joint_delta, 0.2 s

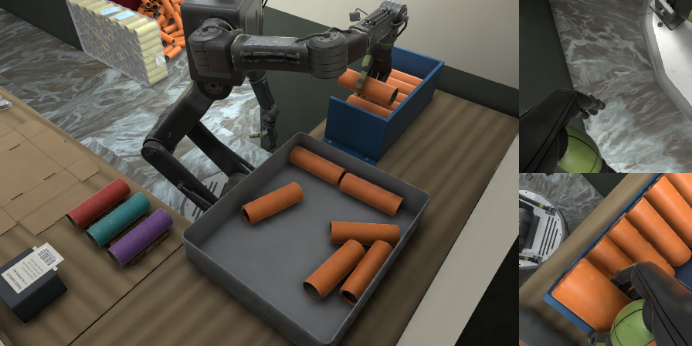R joints 99 14 -94 78 101 -97 -5, 450 -68 997, -27 -65 -71, 22 68 -70, 45, tips 15 16 124, 21 76 125, 4 76 125, -13 76 122, -28 89 109. L joints -7 15 -25 27 11 -24 15, 37 344 354, -68 15 -72, -73 -9 67, 96, tips 15 12 123, 21 -106 124, 4 -106 125, -13 -107 122, -28 -104 102. Torso joints 401. Base. Camera 397 -1139 1685, -17 68 -71, 97 23 -1

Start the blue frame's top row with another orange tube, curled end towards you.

R473514489506476522490504t500498500i500502500m500502500r500502500l499500500 Lt500500500 B500500500
